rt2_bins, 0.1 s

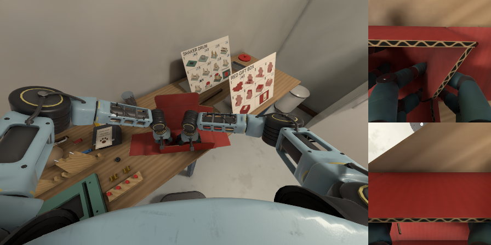R 408 -57 14, 0 0 -100, -3 100 0, 112, tips 19 -66 131, 19 67 131, -19 66 130, -19 -66 131. L 434 79 23, 8 1 -100, -3 100 1, 0, tips 18 4 129, 19 -10 129, -19 -2 127, -19 12 130. Base. Head -5 56. Camera 121 -5 651, 56 -5 -83, -9 -100 0

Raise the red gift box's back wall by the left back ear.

0 128 128 128 128 128 128 21 128 128 128 128 128 128 128 128 128 128 128 128 128 128 127 128 128 128 255 128 128 128 128 128 128 128 128 128 128 128 128 128 128 128 128 128
